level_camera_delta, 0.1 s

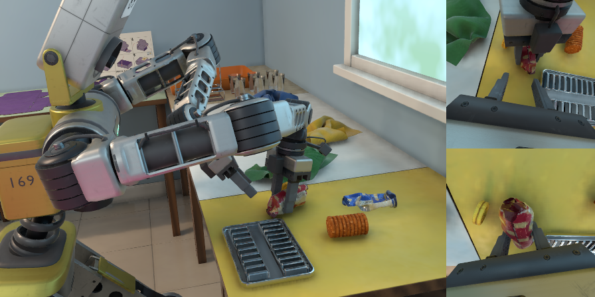R 98 495 948, -18 98 -11, 47 -1 -88, 42. L 23 446 948, 59 80 9, 15 0 -99, 49. Base. Camera 514, -3 35 94, 100 7 0

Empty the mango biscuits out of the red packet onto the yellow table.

R500500500500500500496 B500500500
